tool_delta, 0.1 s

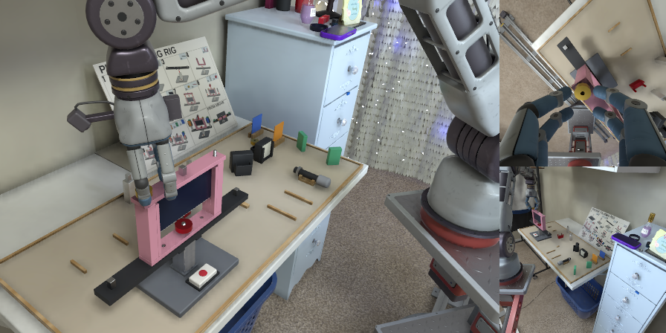R -116 355 509, 10 99 3, -33 0 94, 31, tips 18 -23 147, 18 24 147, -18 23 146, -18 -23 146. Base. Camera 1429, 4 52 85, 100 -7 0

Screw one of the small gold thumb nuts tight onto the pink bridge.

R503509500494500439501t500500500i500500500m500500500r500500499 B500500500
